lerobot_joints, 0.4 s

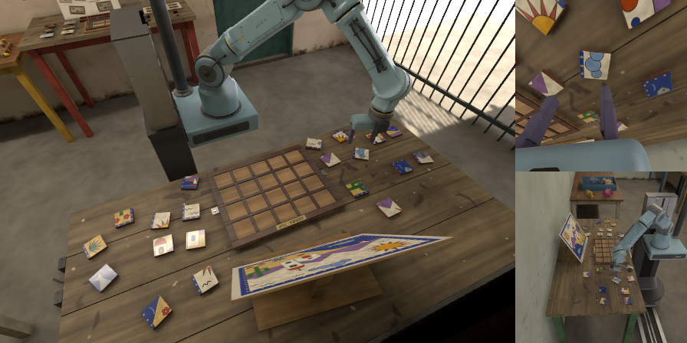R joints 38 48 -16 87 1 56 35, 445 -435 82, -2 0 -100, 94 -35 -1, 62. Torso joints 530. Base. Camera -113 -899 656, 22 63 -75, 93 -37 -4
{"j1.pos": 38.2, "j2.pos": 47.9, "j3.pos": -16.3, "j4.pos": 87.0, "j5.pos": 0.5, "j6.pos": 55.9, "j7.pos": 35.5, "grip.pos": 86, "t1.pos": 529.7, "forward.pos": 0.0, "left.pos": 0.0, "turn_left.pos": 0.0}

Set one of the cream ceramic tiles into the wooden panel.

{"j1.pos": 35.6, "j2.pos": 52.6, "j3.pos": -20.3, "j4.pos": 84.5, "j5.pos": 6.9, "j6.pos": 54.8, "j7.pos": 49.9, "grip.pos": 86, "t1.pos": 529.8, "forward.pos": 0.0, "left.pos": 0.0, "turn_left.pos": 0.0}
